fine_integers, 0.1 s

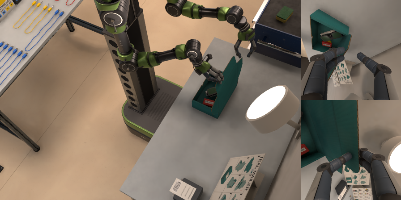R 525 -69 286, 84 1 -54, 54 0 84, 0, tips 0 -6 142, 12 11 145, -12 11 145. L 555 181 231, 21 -45 -87, 90 44 -1, 30, tips 0 24 146, 12 -23 146, -12 -23 147. Base. Camera 898 -977 1832, -35 36 -86, 84 53 -12
52483,-6885,28576,16134,16223,8889,0,0,-627,14166,1152,1074,14541,-1152,1074,14533,55464,18126,23099,14103,22815,-3878,2958,0,2377,14567,1151,-2276,14625,-1151,-2307,14698,0,0,0

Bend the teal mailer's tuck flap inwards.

51044,-6904,27012,14791,14858,10164,0,0,1191,13123,1151,-873,13570,-1152,-878,13560,55425,18115,23123,14103,22816,-3874,2975,0,2402,14573,1152,-2283,14642,-1151,-2274,14715,8,-1,-1
